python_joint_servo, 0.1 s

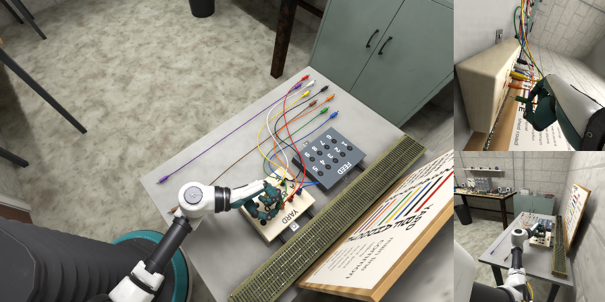R joints 8 15 76 -70 -57 20, 468 -501 95, -12 -95 -29, 97 -18 17, 0, tips 17 38 106, 19 53 108, 6 45 62, -10 43 56, -22 42 51. Torso joints 428. Base. Camera 292 -471 694, 40 25 -88, 45 -89 -5
arm.servo_j([0.140, 0.261, 1.327, -1.220, -0.990, 0.348])
arm.gripper.move(0.000)
arm.move_thumb(0.017, 0.038, 0.106)
arm.move_index(0.019, 0.053, 0.108)
arm.move_middle(0.006, 0.045, 0.062)
arm.move_ring(-0.010, 0.043, 0.056)
arm.move_little(-0.022, 0.042, 0.051)
torso.move(0.428)
base.move(0.000, 0.000, 0.000)

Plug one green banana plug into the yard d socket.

arm.servo_j([0.139, 0.261, 1.313, -1.227, -0.984, 0.363])
arm.move_thumb(0.019, 0.043, 0.104)
arm.move_index(0.020, 0.048, 0.105)
arm.move_little(-0.022, 0.042, 0.050)
